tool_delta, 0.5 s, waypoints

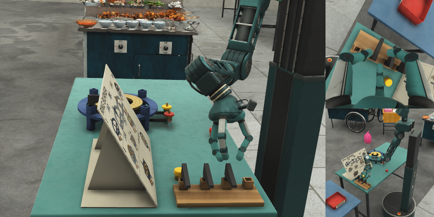R 200 499 1042, 5 85 -52, -99 0 -10, 40, tips 0 -28 153, 24 14 152, -25 14 153. Base. Camera 614, 2 34 94, 100 -5 0

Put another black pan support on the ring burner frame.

R480500534501499500501i500500500m500500500 B500500500
